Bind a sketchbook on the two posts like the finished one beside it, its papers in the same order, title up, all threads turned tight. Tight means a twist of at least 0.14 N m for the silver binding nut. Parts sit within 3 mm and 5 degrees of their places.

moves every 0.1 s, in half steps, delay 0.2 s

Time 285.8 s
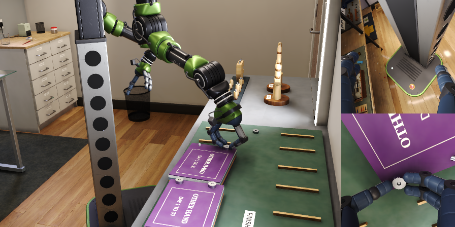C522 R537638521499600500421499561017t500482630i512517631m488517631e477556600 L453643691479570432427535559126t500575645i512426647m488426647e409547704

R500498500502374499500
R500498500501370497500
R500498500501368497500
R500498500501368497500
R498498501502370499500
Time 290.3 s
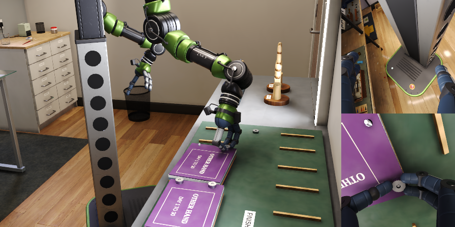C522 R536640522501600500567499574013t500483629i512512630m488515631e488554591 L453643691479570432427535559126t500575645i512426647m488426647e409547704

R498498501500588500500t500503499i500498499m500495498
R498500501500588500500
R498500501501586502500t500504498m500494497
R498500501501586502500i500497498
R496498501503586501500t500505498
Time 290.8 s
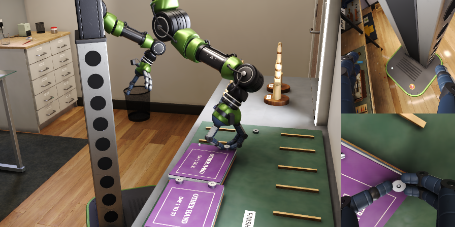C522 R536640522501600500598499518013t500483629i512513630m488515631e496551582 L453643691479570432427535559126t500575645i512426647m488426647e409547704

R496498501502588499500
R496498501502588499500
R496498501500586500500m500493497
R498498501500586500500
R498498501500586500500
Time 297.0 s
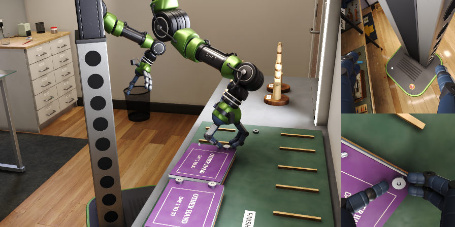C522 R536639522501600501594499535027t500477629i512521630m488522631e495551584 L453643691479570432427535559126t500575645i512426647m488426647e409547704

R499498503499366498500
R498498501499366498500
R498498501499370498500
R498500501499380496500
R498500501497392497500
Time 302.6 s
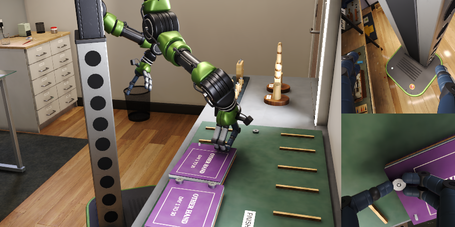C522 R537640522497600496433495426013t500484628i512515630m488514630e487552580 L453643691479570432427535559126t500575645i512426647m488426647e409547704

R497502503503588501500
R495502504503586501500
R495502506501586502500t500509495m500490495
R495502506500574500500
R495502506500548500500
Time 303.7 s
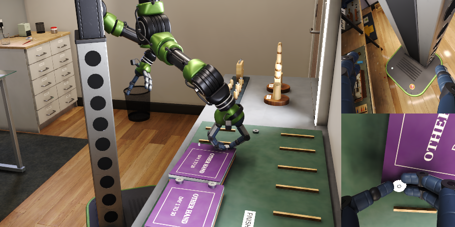C522 R537640522496600500400496507012t500485627i512513630m488516631e480555593 L453643691479570432427535559126t500575645i512426647m488426647e409547704

R497488505501466489500t500499500i500501500m500501500
R497492505500430494500t500497500i500503500m500503500
R499498503499404498500t500495500i500504500m500505500
R500498500500396500500t500495501i500507500m500505500
R500498500500394500500t500496501i500506500
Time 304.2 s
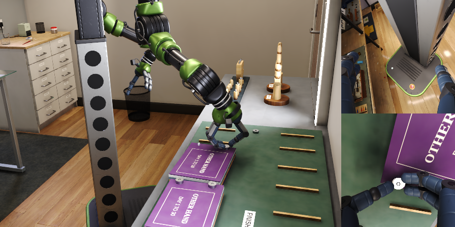C522 R536638522500600500400500490013t500484628i512514630m488516631e480555593 L453643691479570432427535559126t500575645i512426647m488426647e409547704

R500500500500400500500t500497502
R499506503497428505500i500502501
R499512503494462508500t500498501
R499510503494488506500
hold
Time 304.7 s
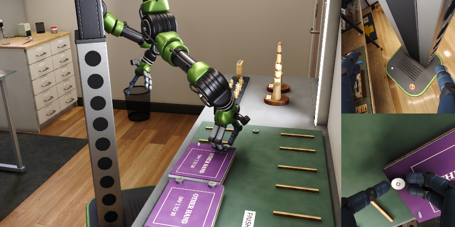C522 R537639522500600499433499426025t500479629i512521630m488521631e486552581 L453643691479570432427535559126t500575645i512426647m488426647e409547704

Ri500501500
hold
hold
R499502503t500505500i500495500m500495500
hold
Rt500505500
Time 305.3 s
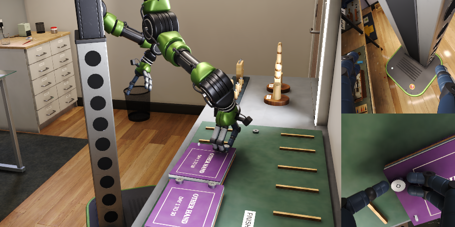C522 R536640522497600496437495422026t500478630i512521630m488521630e487552581 L453643691479570432427535559126t500575645i512426647m488426647e409547704

R499502503500506500500i500495501m500495501
R499502503500528500500t500500499
R499502503500554500500i500495500m500495500
R499504503500572500500t500499500i500495500m500501500
R501504502500576500500t500503499i500499500m500499500
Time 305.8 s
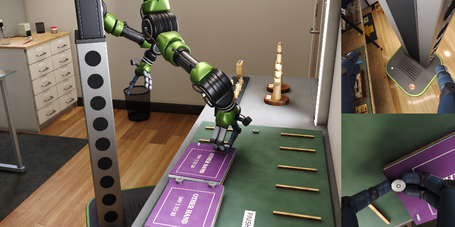C522 R536640522497600496431495428016t500481630i512514631m488515631e487552581 L453643691479570432427535559126t500575645i512426647m488426647e409547704

R499504503500556500500t500509496i500496498m500495498
Rt500514493i500493496m500491496
Rt500516491i500490495m500490495
hold
hold
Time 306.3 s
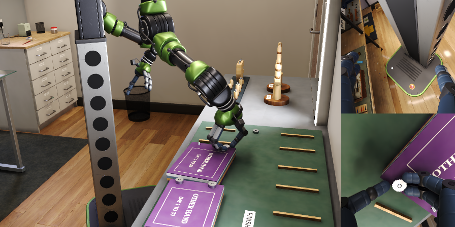C522 R537640523496600498409495459019t500479630i512515631m488515631e483554587 L453643691479570432427535559126t500575645i512426647m488426647e409547704

R498504501500528500500
R498504501500552500500
R497504503500570500500
R497504503500570500500
R497504503500552500500
hold
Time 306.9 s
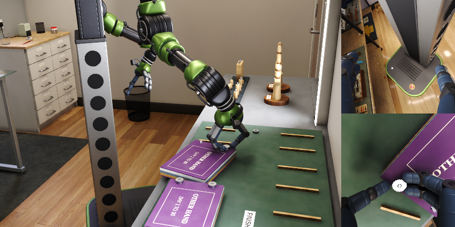C522 R537640522495600499402495479019t500479630i512515631m488515631e482555590 L453643691479570432427535559126t500575645i512426647m488426647e409547704

hold
hold
hold
R498504501500488500500
R498504501500470500500
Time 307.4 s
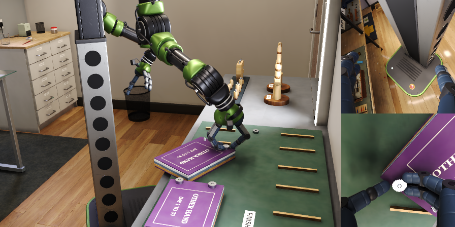C522 R537640523495600500400495500019t500479630i512515631m488515631e480555593 L453643691479570432427535559126t500575645i512426647m488426647e409547704

R498504501500454500500
R500504500500448500500
R500502500500444500500
R502502499500446500500
R502502499502460499500
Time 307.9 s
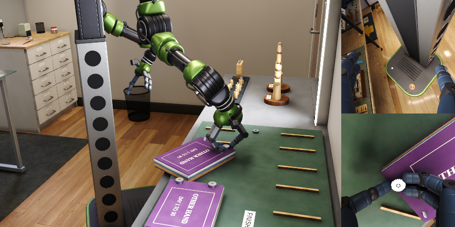C522 R536640523495600499404495473014t500482629i512515630m488512630e482555590 L453643691479570432427535559126t500575645i512426647m488426647e409547704

hold
Rt500510495m500495497
hold
hold
R501492497502500493500t500505497i500494498m500497498
R501484497505492490500t500500499i500499500m500499500
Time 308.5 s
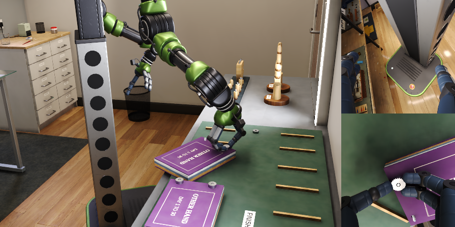C522 R536640523495600498412495454012t500484628i512515630m488511629e483554586 L453643691479570432427535559126t500575645i512426647m488426647e409547704

R501484497505456490500t500498500i500501500m500501500
R500488500505412494500t500497500i500503500m500503500
R499496503501382497500t500496500i500504499m500505499
R499498503502370499500i500504500m500505500
R499498503500368500500t500498501i500503500m500507501
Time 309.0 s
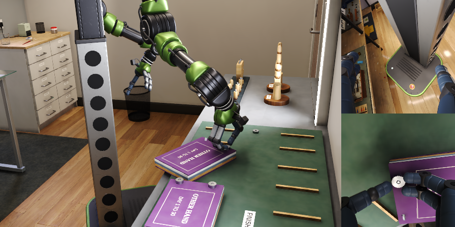C522 R536638523500600499430500429016t500482628i512517630m488513630e485553583 L453643691479570432427535559126t500575645i512426647m488426647e409547704

R499496503501368502500t500498501i500502500m500506501
R499498503501368502500i500502500
R499498503501368502500t500499501
R499498503500368500500t500499501
R499496503500368500500
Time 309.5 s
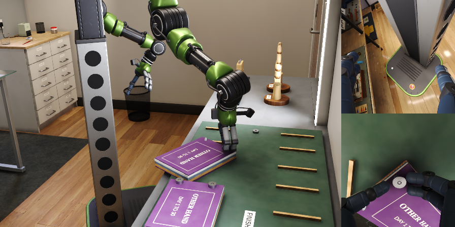C522 R536639523501600500521499402025t500478629i512521630m488521630e495548572 L453643691479570432427535559126t500575645i512426647m488426647e409547704

R499496503500368500500
R498496501501368502500
R498498501501368502500
R498498501498368501500
R497498503498368501500
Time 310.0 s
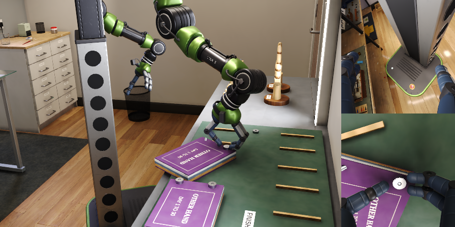C522 R536638522501600500593499464027t500477630i512521630m488521630e500547574 L453643691479570432427535559126t500575645i512426647m488426647e409547704

R497498503498368501500
R497498503498370501500
R498500501499376498500
R498506501503412495500
R498512501506454492500
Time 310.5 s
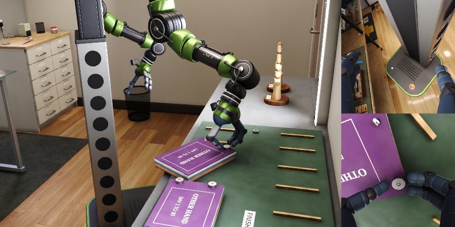C522 R536638522500600501581499558027t500477630i512521630m488521630e492553587 L453643691479570432427535559126t500575645i512426647m488426647e409547704

R498512501
hold
hold
R501504502502502499500
hold
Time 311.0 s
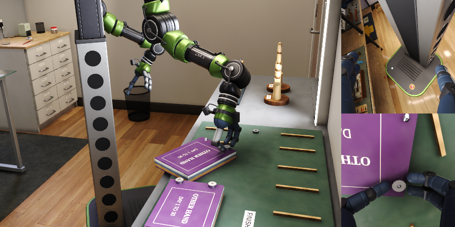C522 R536640522503600503560495580026t500478628i512521630m488521630e487554591 L453643691479570432427535559126t500575645i512426647m488426647e409547704

Rt500498501
Rt500502501i500496500m500496500
R503504501t500504501m500495500
Ri500496500
Rt500504501i500496500m500495500
R501502502502506499500t500504501i500496500m500495500
R501502504502528499500t500499501i500496500
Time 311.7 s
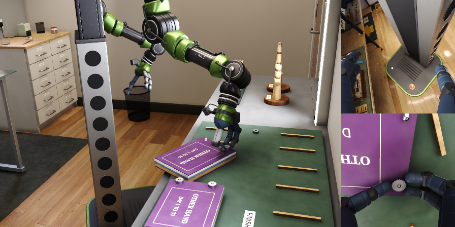C522 R536640522503600504560495580019t500482628i512518630m488517630e487554591 L453643691479570432427535559126t500575645i512426647m488426647e409547704

R501504504502554499500i500496501m500501500
R499504504502574499500i500496500
R497504505502578499500t500501500i500501500m500499500
R497504503501556502500t500506498i500498498m500495498
R499502503501530502500t500510495i500494496m500491496
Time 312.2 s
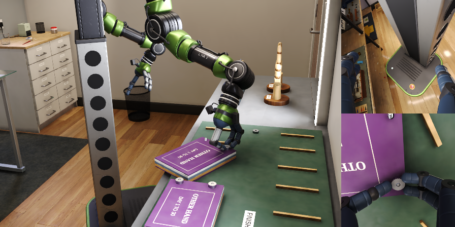C522 R537639522505600503578494563015t500482629i512513631m488515631e490553588 L453643691479570432427535559126t500575645i512426647m488426647e409547704

R499502503t500512493i500491495m500490495
Rt500510494
Rt500510495
R499502503500506500500
R499502503500526500500t500509496
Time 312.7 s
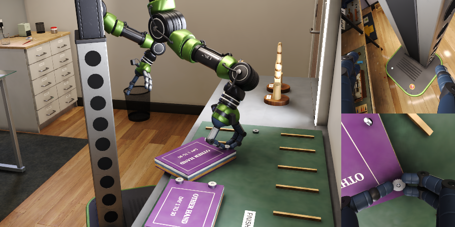C522 R537640522505600502590495543012t500485627i512513630m488514630e493552585 L453643691479570432427535559126t500575645i512426647m488426647e409547704

R499502503500548500500
R499502503502564499500
R499502503502568499500
R498502501501550502500
R500502500501528502500t500507498m500487493
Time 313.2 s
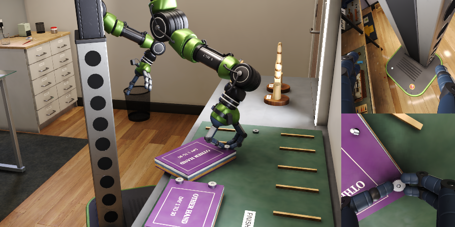C522 R537640523506600501598494518011t500485627i512512630m488515631e494551583 L453643691479570432427535559126t500575645i512426647m488426647e409547704

R499504498t500504500i500495497
hold
Rt500505500i500494496m500487492
Rt500504500i500496497m500490494
R500502500t500501500i500498499m500496498
R501498502t500499500i500501500m500501500
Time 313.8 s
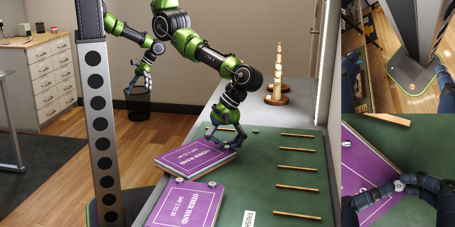C522 R537639523505600500600495502009t500487626i512511630m488515632e496550580 L453643691479570432427535559126t500575645i512426647m488426647e409547704

R501494502501502502500t500498500i500502500m500502500
R501490502501502504500t500496500i500504500m500504500
R501484502500502506500t500495500i500505500m500505500
R501478502499500509500t500492502i500511500m500508499
R499474503t500493503i500510501m500506499
R490474503499498504500
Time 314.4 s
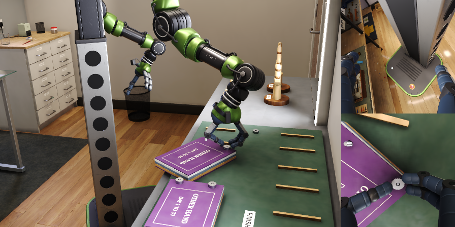C522 R537638523503600501600497501018t500482626i512515630m488519632e497550580 L453643691479570432427535559126t500575645i512426647m488426647e409548704

R453484502501486502500t500497502
R410492499500470500500t500498501
R376498499500460500500
R364498501500456500500
R362500501500456500500
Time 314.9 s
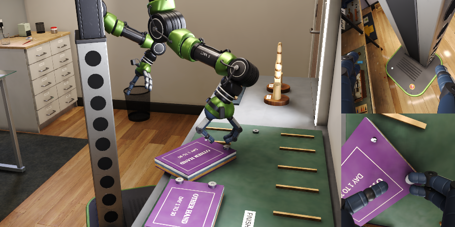C522 R528634523500600500599500512031t500476629i512524630m488524631e492552584 L453643691479570432427535559126t500575645i512426647m488426647e409547704

R364500501500456500500
R365500498498454501500
R367500498498454501500
R365502498498454501500
R372504498498458501500
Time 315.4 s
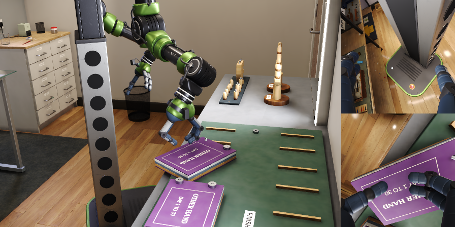C522 R498634522501600501590499544031t500475629i512524630m488524631e475556601 L453643691479570432427535559126t500575645i512426647m488426647e409547704

R401524498498466501500
R437544494498478501500
R476558491498488501500
R499556484
R516540472498494501500
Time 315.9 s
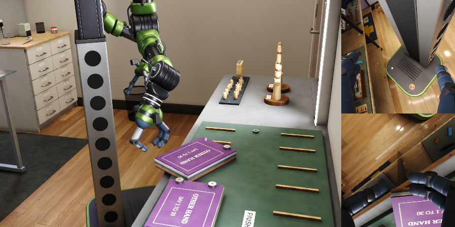C522 R477639522501600501576499566031t500475629i512524630m488524631e471556613 L453643691479570432427535559126t500575645i512426647m488426647e409547704

R523520461498490501500
R523506453498482501500
R520500450500478500500
R519498448500474500500m500499500
R521498447500472500500
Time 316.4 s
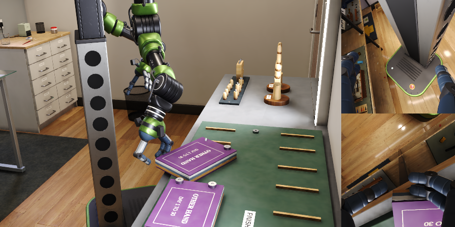C522 R480646515500600500570500572032t500475629i512524630m488525631e473556605 L453643691479570432427535559126t500575645i512426647m488426647e409547704

R523498447500472500500
R526498448500472500500
R527500452499472498500
R527498454497472499500
R525498459500474500500
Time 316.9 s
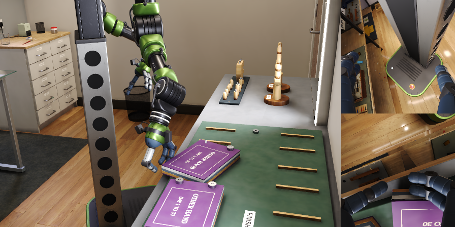C522 R484645503500600501553499585031t500475629i512524630m488524631e475556596 L453643691479570432427535559126t500575645i512426647m488426647e409547704

R518492465500476500500
R506474479500484500500
R494452494m500499499
R489432504
R490426507
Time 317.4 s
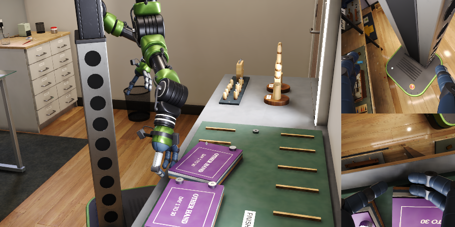C522 R488643496500600501538499593031t500475629i512524630m488524631e477555589 L453643691479570432427535559126t500575645i512426647m488426647e409547704

R492446507
R495472504
R498492501
hold
hold
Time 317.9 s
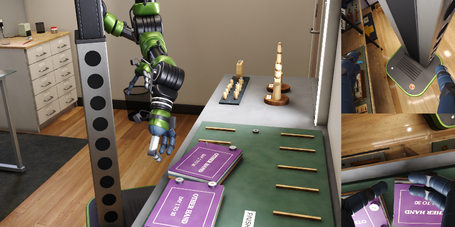C522 R486632496500600500537500593031t500475629i512524630m488523630e475556594 L453643691479570432427535559126t500575645i512426647m488426647e409547704

R524500522500490500500
R549502543500480500500
R576502568500470500500m500501500
R590504581500466500500
R599504588499462498500
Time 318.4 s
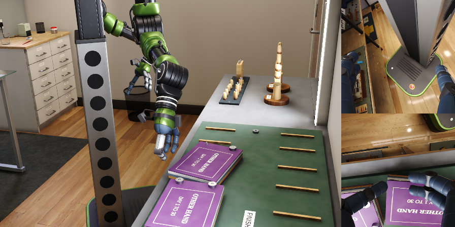C522 R491632500500600501531499595031t500475629i512524630m488523630e475556597 L453643691479570432427535559126t500575645i512426647m488426647e409547704

R601504588499460498500
R601504588499460498500
R601504588500462500500
R599506588500462500500
R601504588499462498500
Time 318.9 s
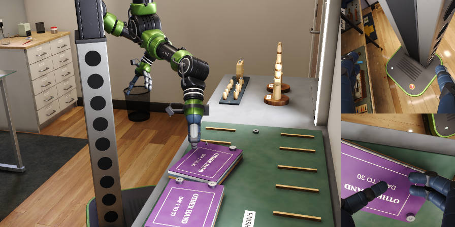C522 R513633519500600500503500600031t500475629i512524630m488524630e472556607 L453643691479570432427535559126t500575645i512426647m488426647e409547704

R601506588501460497500
R601504588501460497500
R601504588502460499500
R601504588502462499500
R603506587502462499500
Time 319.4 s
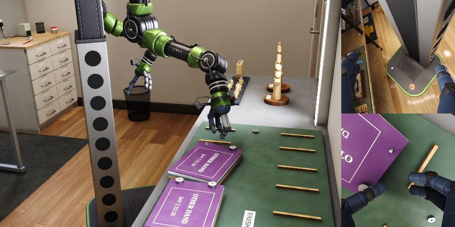C522 R535634537499600499474501596031t500475629i512524630m488524630e468556610 L453643691479570432427535559126t500575645i512426647m488426647e409547704

R603506587501460497500
R603506587501460497500
R600504586501462497500
R589504575502466499500
R572502561502472499500
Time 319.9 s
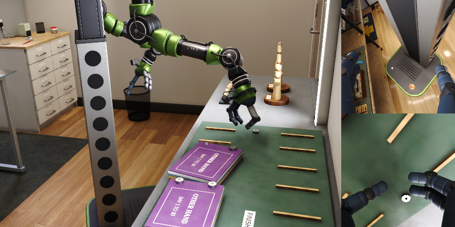C522 R557636556500600499447501585031t500475629i512524630m488524630e471556606 L453643691479570432427535559126t500575645i512426647m488426647e409547704

R544500539
hold
R506498505501498497500
hold
hold
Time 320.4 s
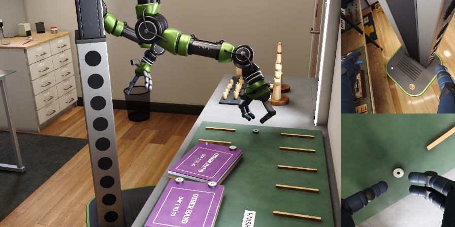C522 R569636566499600500435500576031t500475629i512524630m488524630e478556603 L453643691479570432427535559126t500575645i512426647m488426647e409547704

R497516499500500500500
R497530499
R497542499
R498540501
R498534501
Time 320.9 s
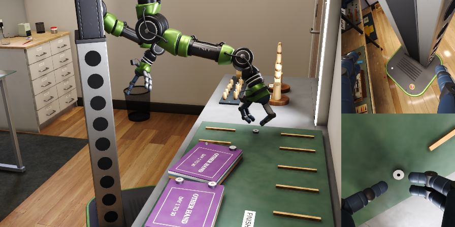C522 R569639566500600500434500575031t500475629i512524630m488524630e479556603 L453643691479570432427535559126t500575645i512426647m488426647e409547704

R498524501
R498518501
R498516501
hold
hold
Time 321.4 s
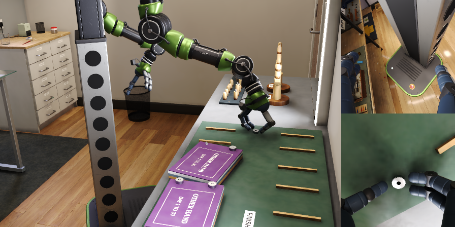C522 R569646566500600500434500575031t500475629i512524630m488524630e481556602 L453643691479570432427535559126t500575645i512426647m488426647e409547704

hold
Rt500504500i500496500m500496500
Ri500495500
Rt500504500m500496500
Rt500504500i500495500m500496500
Rt500504500i500495500m500496500
